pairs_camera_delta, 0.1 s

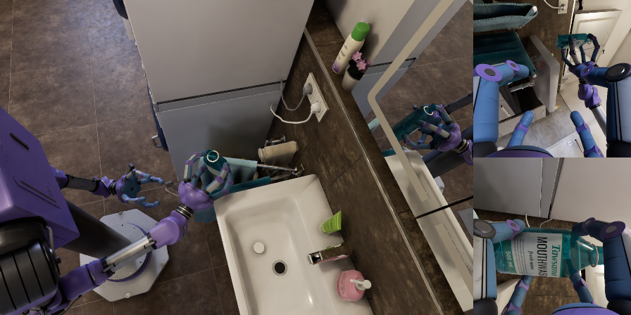R -75 30 1076, 52 -79 33, 54 0 -84, 118, tips 0 -76 178, 63 -3 178, -3 62 178, -68 2 179. L -373 144 1298, 93 1 -38, -16 -89 -42, 116, tips 0 67 179, 68 0 179, 0 -68 179, -68 -1 178. Camera 1958, 7 -42 -91

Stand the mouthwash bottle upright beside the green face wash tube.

R: position x=+50 y=+9 z=-16 rotation rx=+1.2 ry=+4.7 rz=+10.0 grip=-15 thumb thumb_x=-1 thumb_y=+34 thumb_z=-6 index index_x=-43 index_y=+20 index_z=-15 middle middle_x=+25 middle_y=-38 middle_z=-15 ring ring_x=+40 ring_y=-26 ring_z=-13 | L: position x=+0 y=+0 z=+0 grip=+1 thumb thumb_x=+0 thumb_y=+0 thumb_z=+0 index index_x=+0 index_y=+0 index_z=+0 middle middle_x=+0 middle_y=+0 middle_z=+0 ring ring_x=+0 ring_y=+0 ring_z=+0
